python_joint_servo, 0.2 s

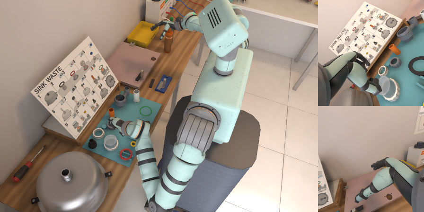R joints -17 59 28 127 74 -55 92, 421 -404 1057, 52 63 -58, 77 -64 0, 81, tips 13 -10 103, 18 89 104, 3 90 105. L joints 6 35 -34 133 18 -78 61, 394 146 884, 32 -4 -95, -92 24 -32, 28, tips 13 -11 91, 13 -66 92, 5 -37 62. Torso joints 285. Base. Camera 30 681 1839, 19 -61 -77, -93 -37 6
right.servo_j([-0.301, 1.035, 0.482, 2.216, 1.289, -0.952, 1.609])
right.gripper.move(0.081)
right.move_thumb(0.013, -0.010, 0.103)
right.move_index(0.018, 0.089, 0.104)
right.move_middle(0.003, 0.090, 0.105)
left.servo_j([0.105, 0.615, -0.594, 2.330, 0.309, -1.369, 1.066])
left.gripper.move(0.028)
left.move_thumb(0.013, -0.011, 0.091)
left.move_index(0.013, -0.066, 0.092)
left.move_middle(0.005, -0.037, 0.062)
torso.move(0.285)
base.move(0.000, 0.000, 0.000)

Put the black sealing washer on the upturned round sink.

right.servo_j([-0.301, 1.034, 0.480, 2.215, 1.289, -0.951, 1.607])
left.servo_j([0.089, 0.527, -0.697, 2.269, 0.198, -1.349, 1.097])
left.gripper.move(0.016)
left.move_thumb(0.014, -0.018, 0.090)
left.move_index(0.014, -0.059, 0.092)
left.move_middle(0.005, -0.036, 0.063)
